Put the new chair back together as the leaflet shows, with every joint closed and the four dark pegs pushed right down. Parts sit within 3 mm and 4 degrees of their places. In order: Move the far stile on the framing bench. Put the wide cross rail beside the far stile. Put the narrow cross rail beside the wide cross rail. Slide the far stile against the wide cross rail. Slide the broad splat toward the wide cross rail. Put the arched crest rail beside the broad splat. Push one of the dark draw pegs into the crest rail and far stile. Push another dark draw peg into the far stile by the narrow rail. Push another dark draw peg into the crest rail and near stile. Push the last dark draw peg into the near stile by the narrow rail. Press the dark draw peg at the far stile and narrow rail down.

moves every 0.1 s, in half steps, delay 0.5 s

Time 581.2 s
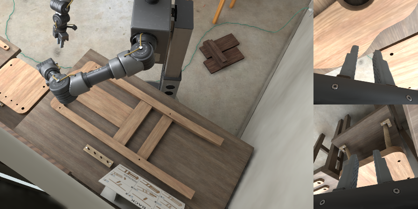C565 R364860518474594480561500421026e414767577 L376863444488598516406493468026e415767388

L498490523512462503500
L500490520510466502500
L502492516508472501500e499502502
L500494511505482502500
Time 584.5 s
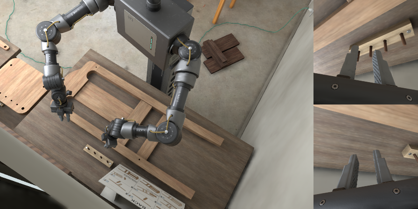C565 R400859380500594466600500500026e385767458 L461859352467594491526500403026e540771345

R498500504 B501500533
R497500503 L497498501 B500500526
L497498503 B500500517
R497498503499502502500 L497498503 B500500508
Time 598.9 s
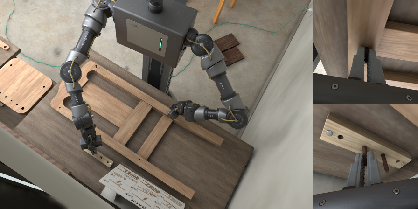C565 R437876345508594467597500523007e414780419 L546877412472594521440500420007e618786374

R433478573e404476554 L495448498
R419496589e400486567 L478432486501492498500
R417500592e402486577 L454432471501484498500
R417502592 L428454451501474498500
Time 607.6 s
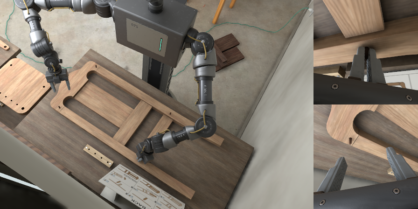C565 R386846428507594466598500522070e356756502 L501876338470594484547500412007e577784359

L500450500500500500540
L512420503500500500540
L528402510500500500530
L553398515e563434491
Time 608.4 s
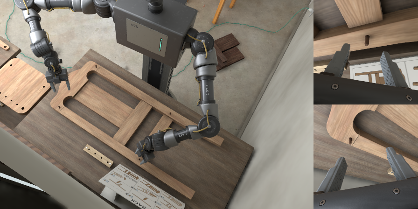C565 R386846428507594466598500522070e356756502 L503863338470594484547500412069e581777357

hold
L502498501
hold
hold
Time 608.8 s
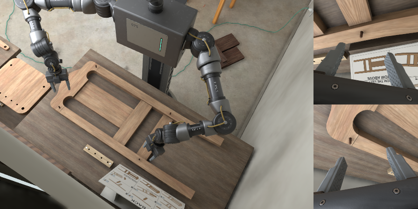C565 R387846428507594466598500522070e356756502 L515847342470594483547499412070e595767357

L509504519500508500460
L517508540500518500460
L526514564500528500460
L533516578500536500460
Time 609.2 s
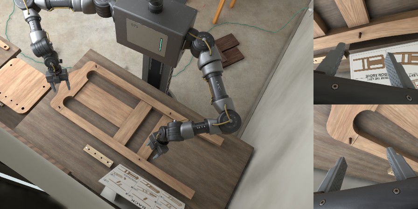C565 R386846428507594466598500522070e356756502 L516846342470594484547500412070e597765357

L538518587500540500460
L539518590502540501465e546504520
L537520589502540501500e539504520
L537518589502542501500e536512523
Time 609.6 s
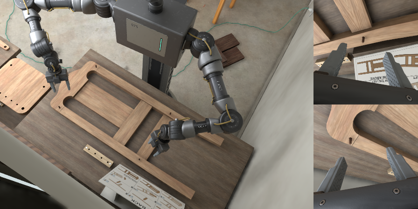C565 R386846428507594466598500522070e356756502 L519847349468594487538500407050e600767359

L536518591500542500500e534516522
L538518591500540500500
L539518590500540500500
L539520590503540499500
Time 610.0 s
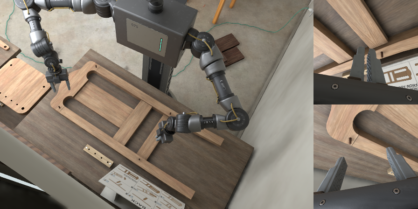C565 R386846428507594466598500522070e356756502 L527851366466594496512500401000e609768363

L540520588503540499500
L538518587500540500500
L540518588500540500500
L537518584500538500500
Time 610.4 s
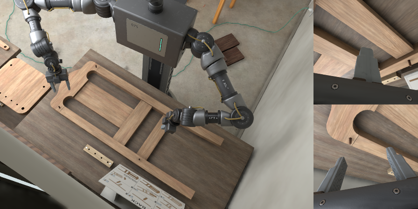C565 R386846428507594466598500522070e356756502 L534854383466594505484499401000e615771367

L530514570502530501500
L520510548500522500500e502510505
L513506525
L505502509
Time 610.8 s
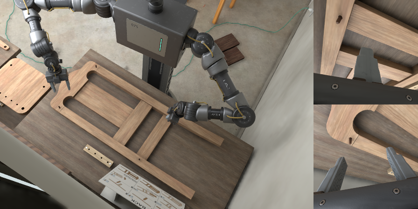C565 R386846428507594466598500522070e356756502 L542858400469594514458500409000e620775371

hold
hold
L500516500
L500532500
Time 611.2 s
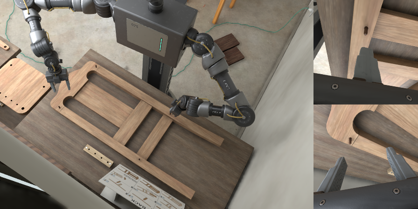C565 R386846428507594466598500522070e356755502 L547860411472594519444500417000e621778372

L500542500
L497540501
L499534502
L500526500
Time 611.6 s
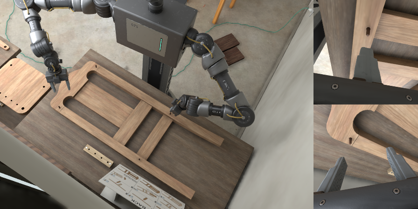C565 R386846428507594466598500522070e356755502 L547861411472594519444500417000e621778373

L501520498500500500500
L500518500
hold
L500504500
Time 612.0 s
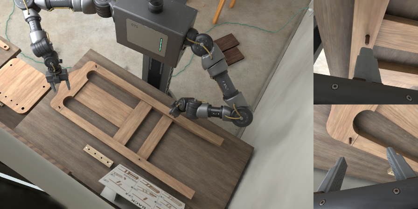C565 R386846428507594466598500522070e356755502 L546869411472594519444500417000e621783375

hold
hold
L501478498
L501452492500500500540
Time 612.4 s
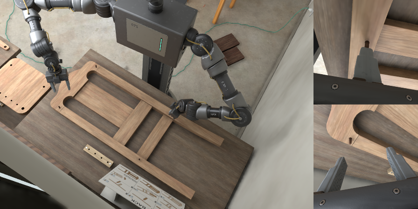C565 R386846428507594466598500522070e356755502 L546872411472594519444500417000e621785376

L500428470500500500540
L500422445500500500540
L500422421500500500540
L502430416501500498540
L502442426501500498540e508442488
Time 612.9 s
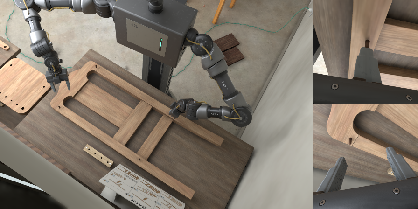C565 R386846428507594466598500522070e356756502 L547868411472594519444500417000e621782375

L501456444500500500540
L500476470500500500540
L500492489500500500540
L500500500500500500535
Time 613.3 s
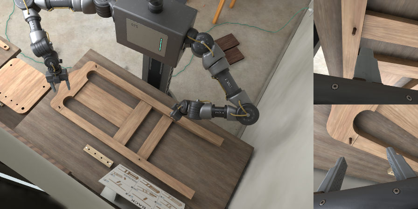C565 R386846428507594466598500522070e356755502 L547853398472594519444500417000e624770372

hold
L500500500
hold
hold
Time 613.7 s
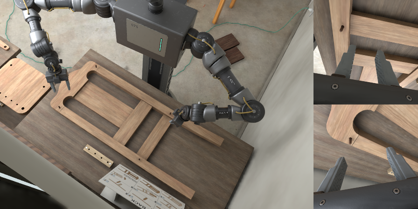C565 R386846428507594466598500522070e356756502 L547847390472594519444500417050e624764371

hold
hold
hold
hold
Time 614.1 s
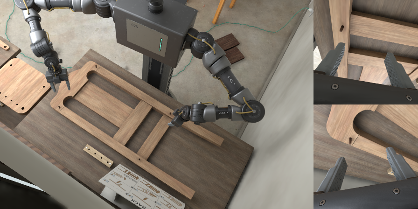C565 R386846428507594466598500522070e356756502 L547847390472594519444500417070e624765371

hold
hold
hold
hold
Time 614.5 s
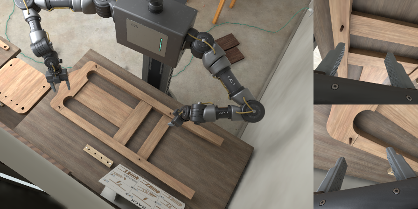C565 R386846428507594466598500522070e356756502 L547847390472594519444500417070e624765371

hold
hold
hold
hold
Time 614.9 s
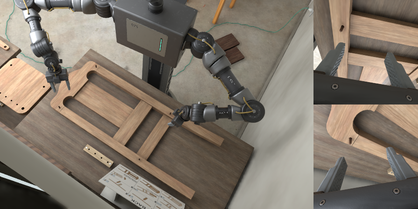C565 R386846428507594466598500522070e356756502 L547847390472594519444500417070e624765371

done
